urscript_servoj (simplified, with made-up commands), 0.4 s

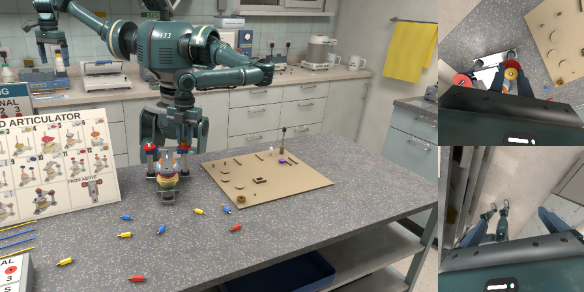R joints -23 123 37 114 -58 86 -140, 375 -301 341, 0 0 -100, 0 -100 0, 110. L joints 72 65 -76 107 -98 90 -136, 432 320 148, 0 0 -100, -5 100 -1, 25. Torso joints 503. Base. Camera 1299 813 600, -83 -35 -43, -40 92 3
right: servoj([-0.3998, 2.1524, 0.6495, 1.9903, -1.0147, 1.5059, -2.4410])
right: rq_move(0)
left: servoj([1.2592, 1.1407, -1.3232, 1.8685, -1.7034, 1.5660, -2.3812])
left: rq_move(196)
set_torso([0.503])
set_base([0.000, 0.000, 0.0000])

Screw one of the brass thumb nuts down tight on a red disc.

left: servoj([1.2590, 1.1380, -1.3252, 1.8642, -1.7023, 1.5669, -2.7912])
left: rq_move(171)
